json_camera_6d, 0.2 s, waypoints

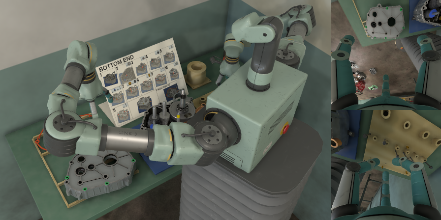R 282 -105 1715, -1 72 70, 90 -29 31, 34, tips 0 -25 146, 22 12 147, -21 12 146. L -244 7 1262, -1 71 70, 65 -54 54, 142, tips 0 82 147, 71 -41 147, -71 -41 147. Base. Camera 1295, 0 -71 -70
{"right": {"position": [0.282, -0.105, 1.715], "rotation": [-0.430, -0.633, 0.644, 0.903, -0.295, 0.313], "gripper": 0.034, "thumb": [0.000, -0.025, 0.146], "index": [0.022, 0.012, 0.147], "middle": [-0.021, 0.012, 0.146]}, "left": {"position": [-0.244, 0.007, 1.262], "rotation": [-0.764, -0.458, 0.455, 0.646, -0.535, 0.545], "gripper": 0.142, "thumb": [0.000, 0.082, 0.147], "index": [0.071, -0.041, 0.147], "middle": [-0.071, -0.041, 0.147]}, "base": [0.000, 0.000, 0.000]}

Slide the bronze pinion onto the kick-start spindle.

{"right": {"position": [0.342, -0.091, 1.758], "rotation": [-0.645, -0.541, 0.539, 0.764, -0.448, 0.464], "gripper": 0.037, "thumb": [0.000, -0.026, 0.146], "index": [0.022, 0.012, 0.147], "middle": [-0.022, 0.013, 0.146]}, "left": {"position": [-0.244, 0.008, 1.261], "rotation": [-0.764, -0.455, 0.457, 0.645, -0.535, 0.545], "gripper": 0.142, "thumb": [0.000, 0.082, 0.147], "index": [0.071, -0.041, 0.147], "middle": [-0.071, -0.041, 0.147]}, "base": [0.000, 0.000, 0.000]}
